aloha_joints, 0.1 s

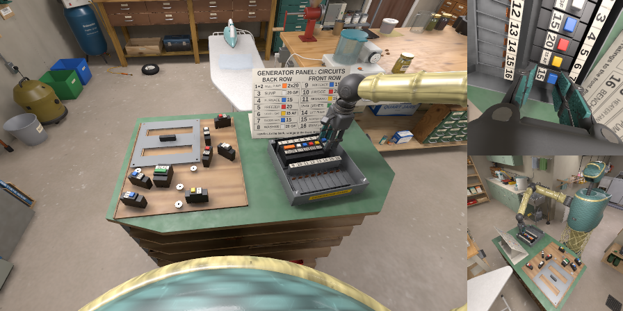R joints 119 54 43 102 -77 -65 -63, 734 -390 973, 0 1 -100, 98 18 0, 41. Torso joints 717. Base. Head -1 48. Camera 129 -2 1564, 67 -1 -74, -2 -100 0
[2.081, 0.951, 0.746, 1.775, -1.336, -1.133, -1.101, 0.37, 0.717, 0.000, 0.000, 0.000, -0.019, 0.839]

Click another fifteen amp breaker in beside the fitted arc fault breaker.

[2.061, 0.949, 0.745, 1.773, -1.347, -1.114, -1.098, 0.28, 0.717, 0.000, 0.000, 0.000, -0.018, 0.838]
